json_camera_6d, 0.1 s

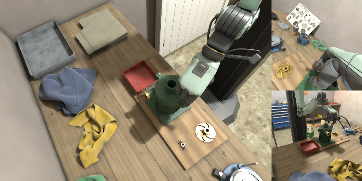R 198 25 610, 7 47 88, -70 65 -30, 21, tips 20 28 149, 20 84 150, 8 52 90, -13 48 79. Camera 756, -8 -47 -88
{"arm": {"position": [0.198, 0.025, 0.610], "rotation": [0.714, 0.589, -0.378, -0.696, 0.654, -0.295], "gripper": 0.021, "thumb": [0.020, 0.028, 0.149], "index": [0.020, 0.084, 0.150], "middle": [0.008, 0.052, 0.090], "ring": [-0.013, 0.048, 0.079]}}

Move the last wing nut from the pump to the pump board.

{"arm": {"position": [0.175, 0.026, 0.612], "rotation": [0.777, 0.520, -0.356, -0.628, 0.685, -0.371], "gripper": 0.015, "thumb": [0.020, 0.032, 0.149], "index": [0.021, 0.080, 0.150], "middle": [0.008, 0.052, 0.089], "ring": [-0.013, 0.049, 0.079]}}
